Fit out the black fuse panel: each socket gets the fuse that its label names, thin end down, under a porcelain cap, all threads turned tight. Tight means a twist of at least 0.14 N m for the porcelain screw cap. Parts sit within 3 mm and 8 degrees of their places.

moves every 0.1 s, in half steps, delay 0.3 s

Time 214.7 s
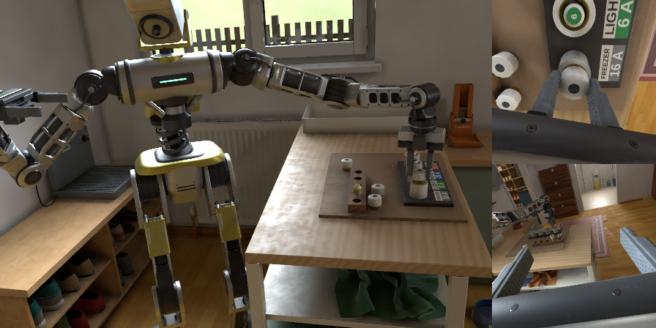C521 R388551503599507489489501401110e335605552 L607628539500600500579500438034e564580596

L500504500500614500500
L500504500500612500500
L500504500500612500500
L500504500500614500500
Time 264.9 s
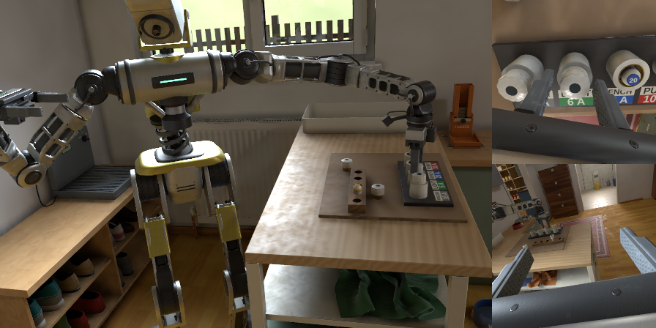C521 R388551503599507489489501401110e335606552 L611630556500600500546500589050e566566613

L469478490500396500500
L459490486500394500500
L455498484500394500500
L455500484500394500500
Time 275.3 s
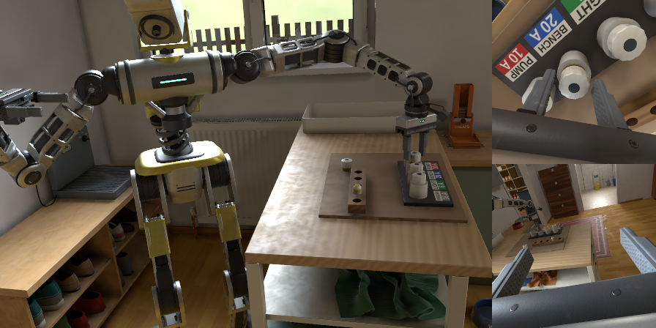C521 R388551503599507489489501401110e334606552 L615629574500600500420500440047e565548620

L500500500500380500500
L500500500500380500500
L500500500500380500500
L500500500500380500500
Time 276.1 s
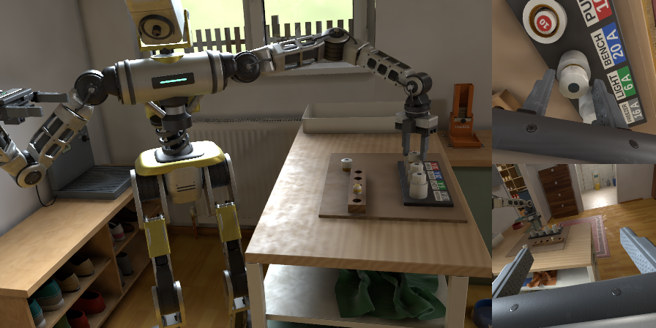C521 R388551503599507489489501401110e334606552 L615629574500600500577500436047e565547619

L500500500500474500500
Le502512504
hold
hold
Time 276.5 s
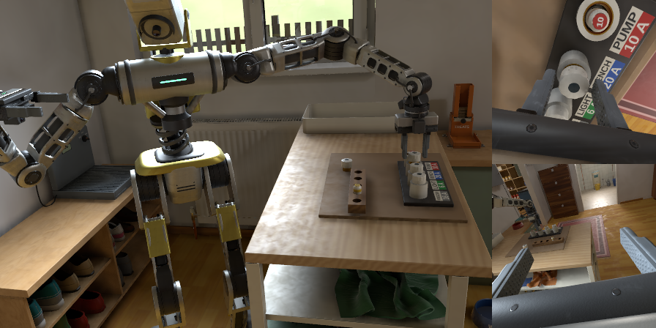C521 R388551503599507489489501401110e334606552 L615629574500600500600500495047e565546619

hold
L500500500500500500478
hold
hold
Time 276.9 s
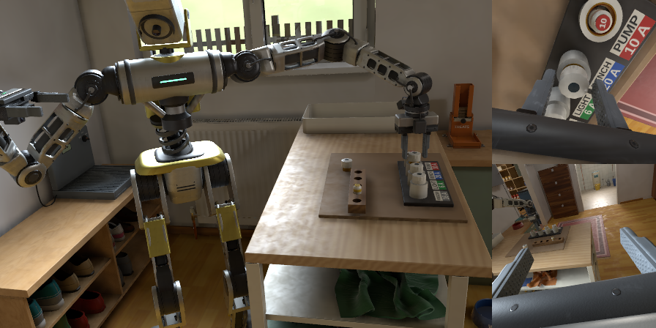C521 R388551503599507489489501401110e335606552 L615629574500600500600500496047e565548619

hold
L500500500500510500500
L500500500500550500500
L500500500500594500500
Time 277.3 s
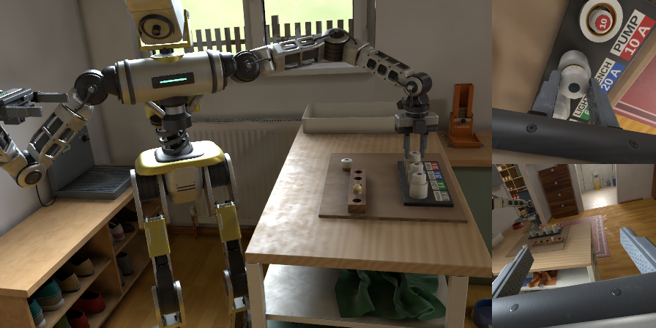C521 R388551503599507489489501401110e335606552 L615629574500600500600500496034e565548619

L500500500500616500500
L500500500500620500500
L500500500500620500500
L500500500500620500500
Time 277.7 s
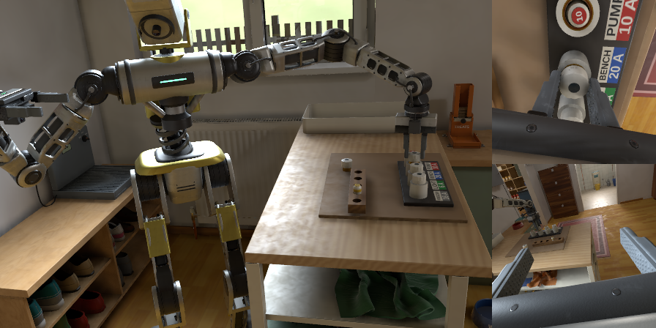C521 R388551503599507489489501401110e335606552 L615629574500600500581500441034e565548620

L500500500500620500500
L500500500500620500500
L500500500500620500500
L500500500500620500500
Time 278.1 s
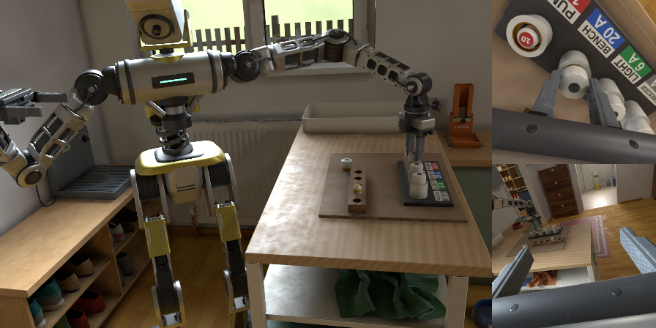C521 R388551503599507489489501401110e335606552 L615629574500600500504500400034e565548620

L500500500500620500500
L500500500500620500500
L500500500500620500500
L500500500500620500500
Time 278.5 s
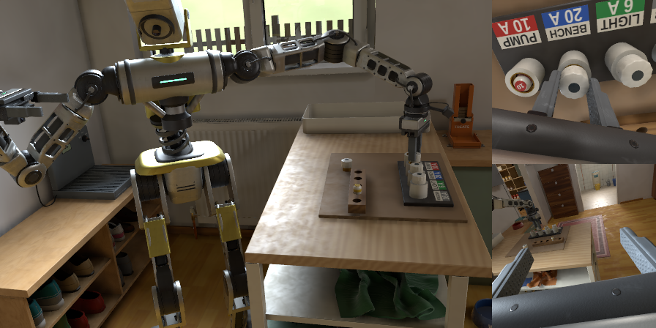C521 R388551503599507489489501401110e335606552 L615629574500600500433500426034e565549620

L500500500500620500500
L500500498500620500500
L500500498500620500500
L500500500500622500500
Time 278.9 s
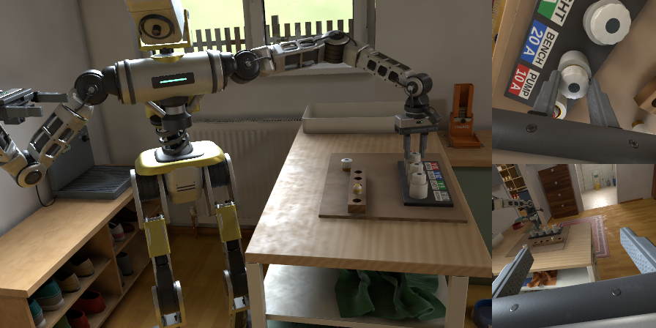C521 R388551503599507489489501401110e335606552 L615629574500600500402500518034e565549620

L500500500500622500500
L500500500500620500500
L500500500500620500500
L500500500500612500500
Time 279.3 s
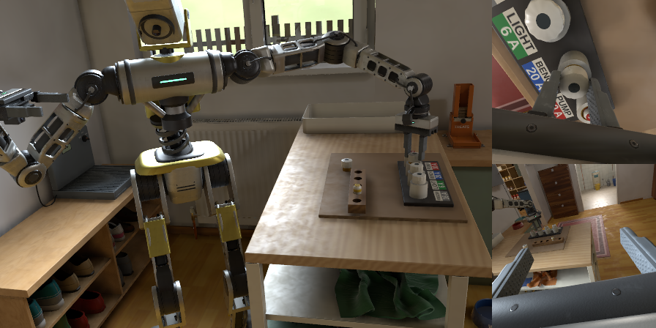C521 R388551503599507489489501401110e335606552 L615629574500600500453500588034e565549620

L500500500500570500500
L500500500500526500500
hold
hold
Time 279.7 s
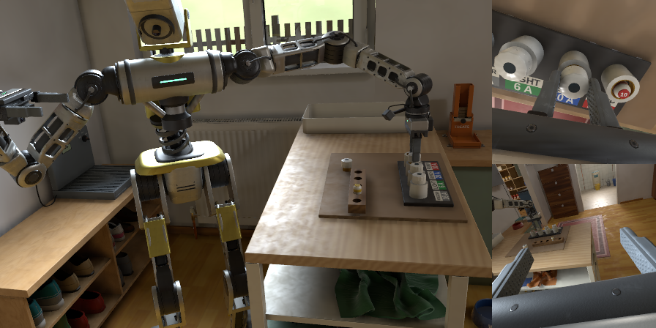C521 R388551503599507489489501401110e335606552 L615629574500600500525500597034e565550620

L500498500500500500513
hold
hold
hold
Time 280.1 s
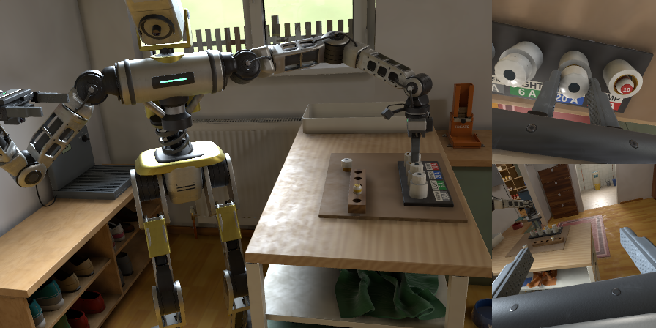C521 R388551503599507489489501401110e335606552 L615629574500600500527500596038e565550620

L500502500500490500500
L500500500500450500500
L500500500500406500500
L500500500500384500500
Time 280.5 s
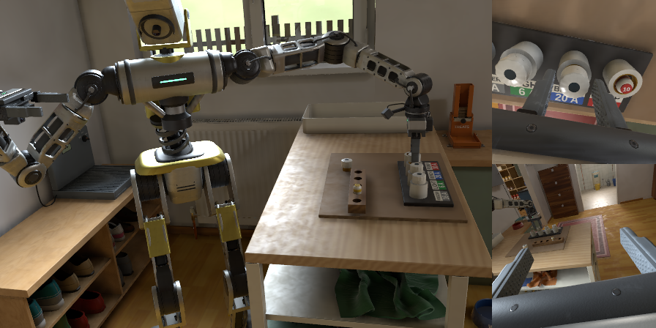C521 R388551503599507489489501401110e335606552 L615629574500600500524500597047e565550620

L500500500500380500500
L500500500500380500500
L500500500500380500500
L500500500500380500500
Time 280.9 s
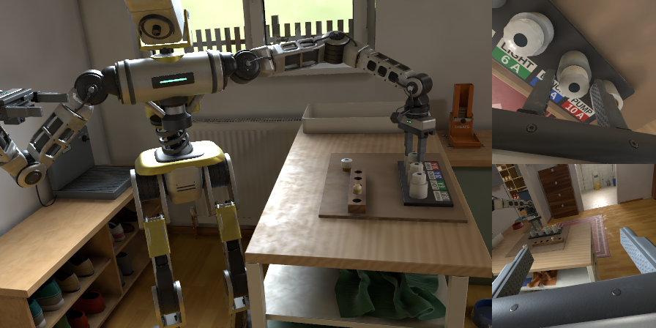C521 R388551503599507489489501401110e335606552 L615629574500600500449500586047e565549620

L500500500500380500500
L500500500500380500500
L500500500500380498500
L500500500500380498500
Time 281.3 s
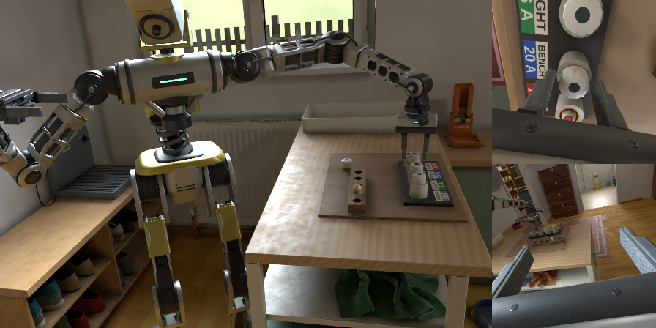C521 R388551503599507489489501401110e335606552 L615629574500600500401500514047e565549619

L500500500500380500500
L500500500500380500500
L500500500500380500500
L500500498500380500500
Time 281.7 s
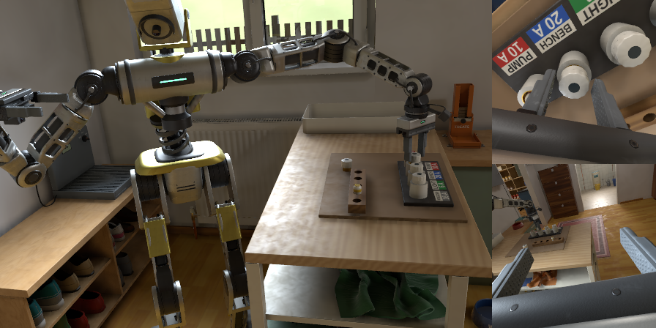C521 R388551503599507489489501401110e335606552 L615629574500600500420500440047e565548619

L500500500500380500500e500504502
L500500500500380500500
L500500500500380500500
L500500500500380500500
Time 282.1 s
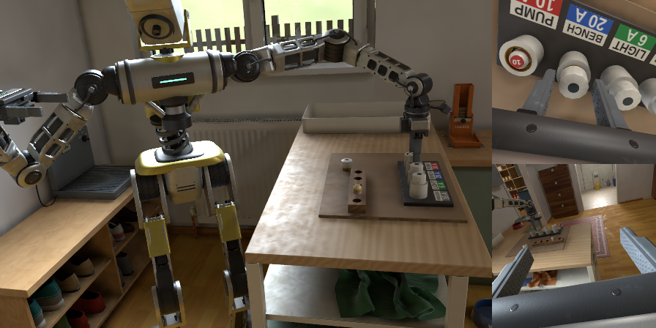C521 R388551503599507489489501401110e335606552 L615629574500600500509500400047e565548619

L500500500500380500500
L498500500500380500500
L500500500500388500500
L500500500500430500500
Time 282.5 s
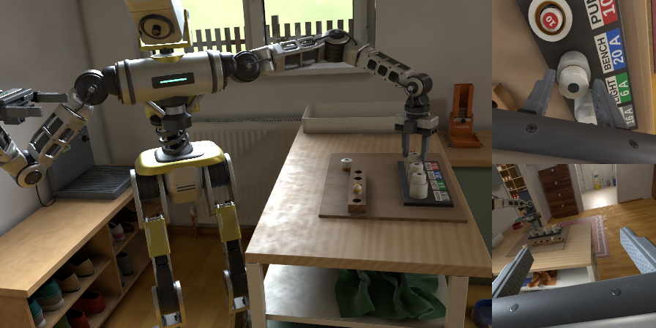C521 R388551503599507489489501401110e335606552 L615629574500600500583500445047e565548619

hold
L500500500500496500500
hold
hold
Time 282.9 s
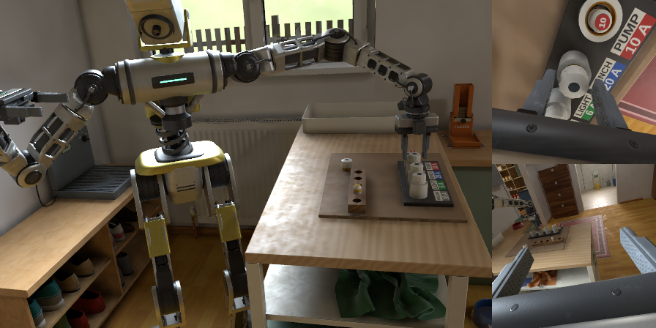C521 R388551503599507489489501401110e335606552 L615629574500600500600500495047e565547619

L500500500500502500478
hold
hold
hold
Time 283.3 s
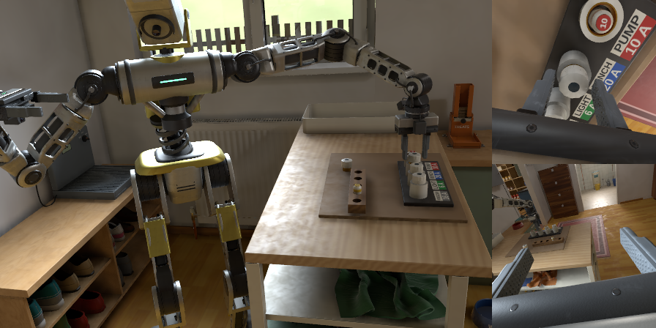C521 R388551503599507489489501401110e335606552 L615629574500600500600500495034e565547619

L500500500500508500500
L500500500500550500500
L500500500500594500500
L500500500500614500500
L500500500500620500500
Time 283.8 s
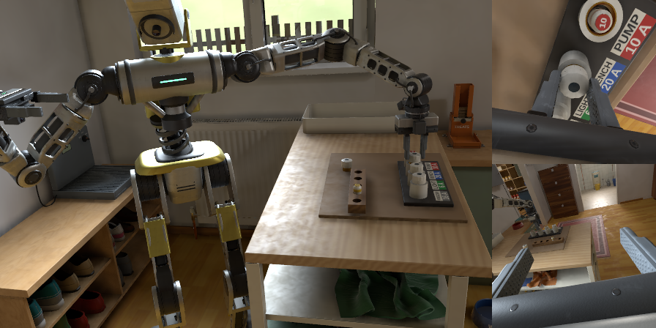C521 R388551503599507489489501401110e335606552 L615629574500600500599500488034e565547619

L500500500500620500500
L500500500500620500500
L502500500500620500500
L502500500500620500500
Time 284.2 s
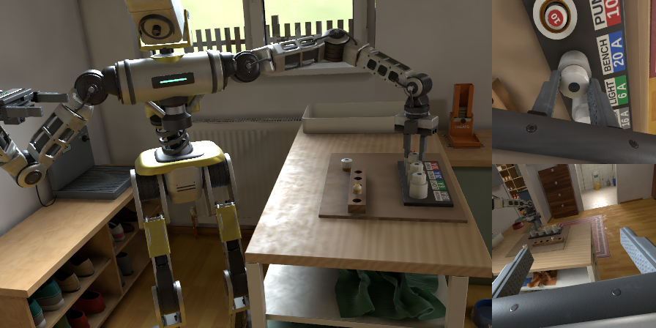C521 R388551503599507489489501401110e335606552 L615629574500600500557500418034e565548619

L502500500500620500500
L502500500500620498500
L502500500500620498500
L502500498500620500500
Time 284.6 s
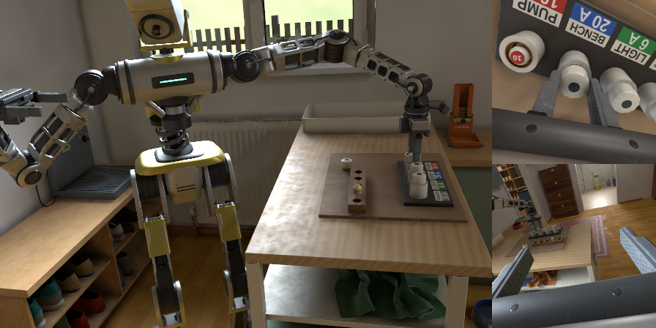C521 R388551503599507489489501401110e335606552 L615630574499600500471500404034e565549619

L500500498500620500500
L500500498498620500500
L500500498498620500500
L500500498500620500500
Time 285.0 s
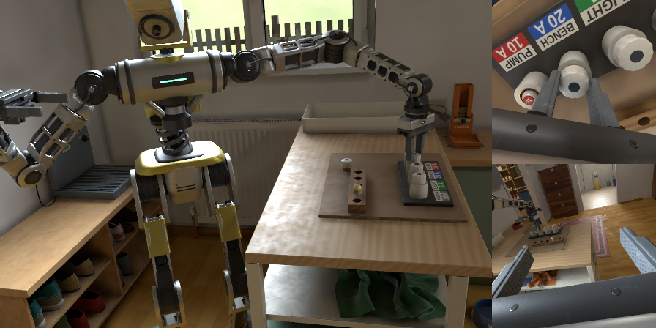C521 R388551503599507489489501401110e335606552 L615630574500600501407500463034e565549619

L500500498500622500500
L500500498500622500500
L500500498500620502500
L500500498500620502500
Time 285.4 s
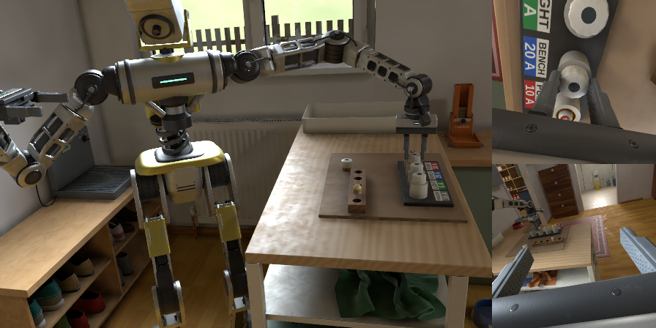C521 R388551503599507489489501401110e335606552 L615630574500600500413500549034e565549620

L500500500500620500500
L498500500500612500500
L498500500500570500500
L498500500500526500500
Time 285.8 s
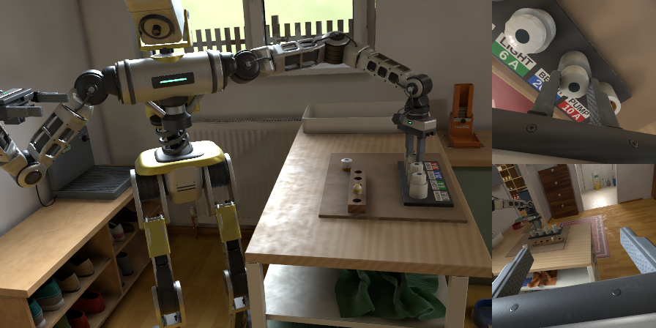C521 R388551503599507489489501401110e335606552 L615630574500600500485500599034e565550620

hold
hold
L500498500500500502513
hold
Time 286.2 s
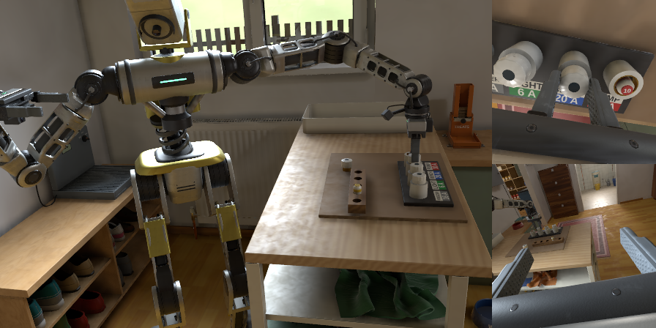C521 R388551503599507489489501401110e335606552 L615630574501600500527500596034e565549620

L500500500500498500500
hold
L500500500500492500500
L500500500500454500500
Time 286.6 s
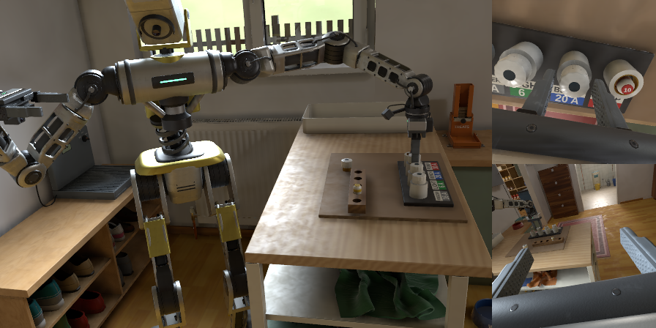C521 R388551503599507489489501401110e335606552 L615630574500600500527500596047e565550620

L500500500500414500500
L500500500500396500500
L500500500500392500500
L500500502500390500500
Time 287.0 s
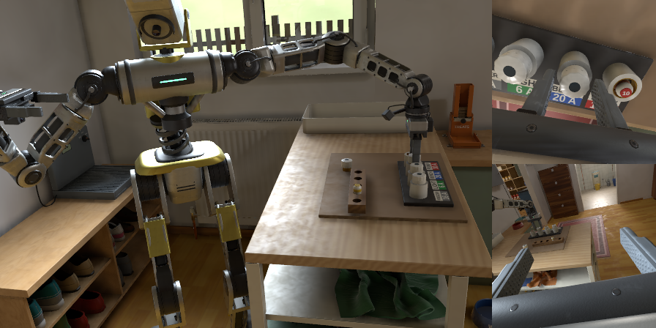C521 R388551503599507489489501401110e335606552 L615630574500600500513500599047e565550620

L500500500500390500500
L500500500500390500500
L500500500500390500500
L500500500500390500500e500504502
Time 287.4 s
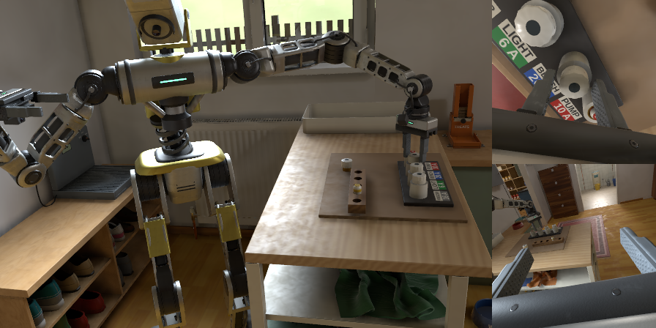C521 R388551503599507489489501401110e335606552 L615630574500600500430500571047e565549619

L500500500500390500500
L500500500500392500500
L500500500500392500500
L500500500500390500500
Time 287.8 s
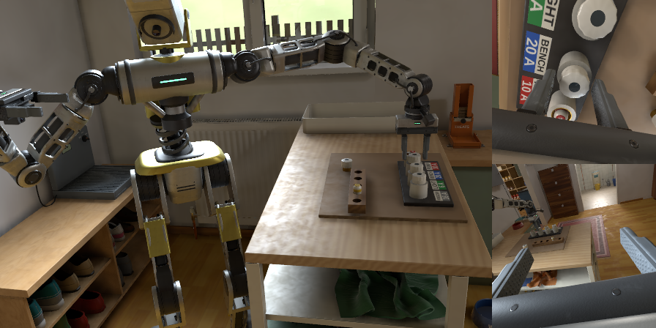C521 R388551503599507489489501401110e335606552 L615630574500600500400500497047e565550620

L500500500500390500500
L500500500500390500500
L500500500500390500500
L500500500500390500500
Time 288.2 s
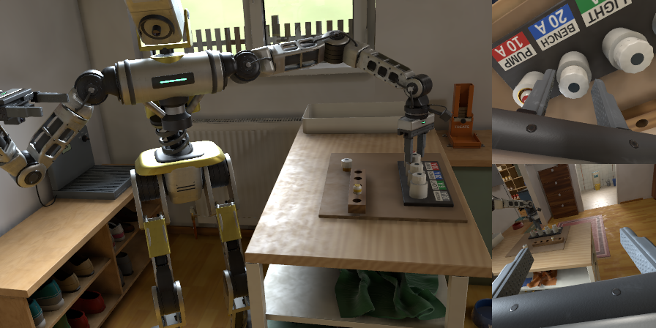C521 R388551503599507489489501401110e334606552 L615630574500600500426500433047e565549620

L500500500500392500500
L500500500500392500500
L500500500500390500500
L500500500500390500500
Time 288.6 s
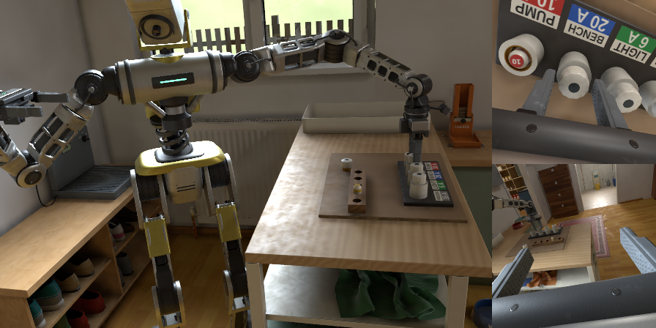C521 R388551503599507489489501401110e334606552 L615630574500600500509500400047e565548619

L500500500500398500500
L500500500500436500500
hold
L500500500500496500500
